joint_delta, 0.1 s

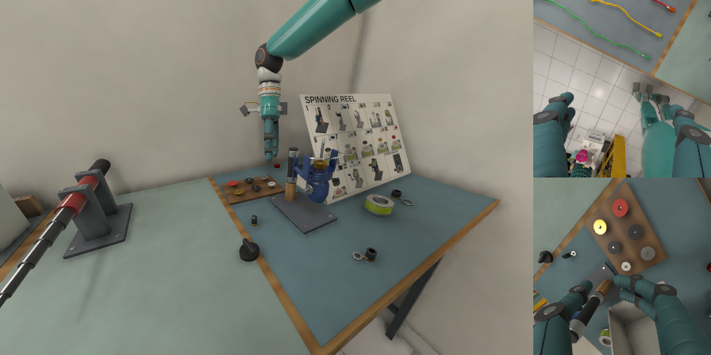R joints 99 67 -117 62 131 -74 54, 502 -423 115, -16 13 -98, 59 -78 -20, 35, tips 0 -51 148, 12 -2 139, -12 4 142. L joints 58 99 -17 125 -61 108 -33, 290 343 337, 1 0 -100, 10 -100 0, 126, tips 0 75 145, 12 -74 147, -12 -74 147. Torso joints 485. Base. Head -46 26. Camera 172 -66 271, 63 -65 -43, -72 -70 0

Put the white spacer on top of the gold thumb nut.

R475475531484456491337499t500500500i500500500m500500500 L500501501501501499500500 B500500500
